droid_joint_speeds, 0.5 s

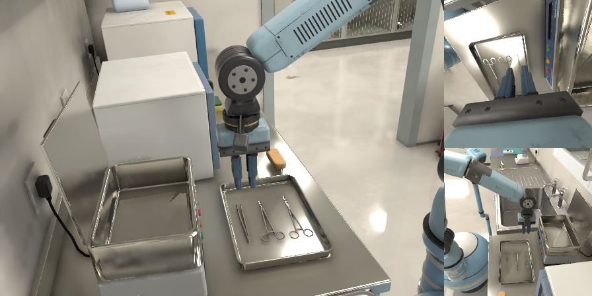R joints -88 9 -3 113 1 58 89, 203 517 179, -1 0 -100, 7 100 0, 17. Camera -457 665 623, 87 -14 -48, -20 -98 -7

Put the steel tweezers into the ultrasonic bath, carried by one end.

[0.10, 0.25, -0.03, 0.20, 0.02, -0.45, -0.12, 0.81]
